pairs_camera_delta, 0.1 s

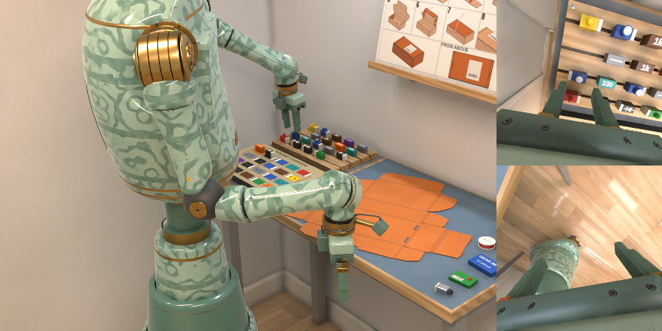R 195 239 1492, 7 90 43, -2 43 -90, 110. L 143 -128 2292, 14 87 47, 59 30 -75, 41. Base. Camera 927, -7 -90 -43

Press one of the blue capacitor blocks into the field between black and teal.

R: position x=+0 y=+0 z=+0 | L: position x=+8 y=-2 z=+11 rotation rx=+0.4 ry=+0.0 rz=-0.1 | base forward=+0 left=+0 turn_left=+0.0
